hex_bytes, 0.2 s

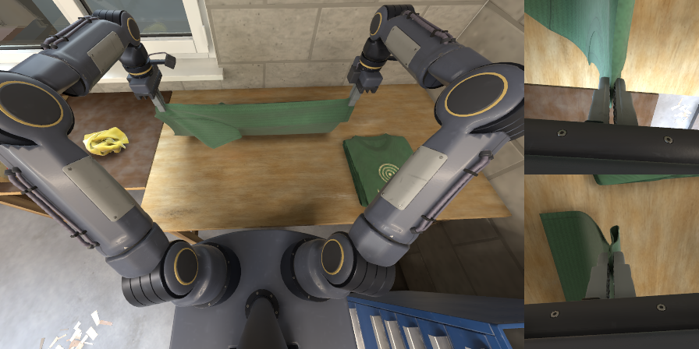R 303 444 530, 0 100 0, 5 0 -100, 4. L -332 445 504, 0 100 0, 4 0 -100, 4. Base. Head -2 61. Camera 1468, 0 88 48, 100 0 0

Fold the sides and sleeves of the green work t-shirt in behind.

8027DD7F1800800800FFF8037E87F4800800800FFF800800800800800
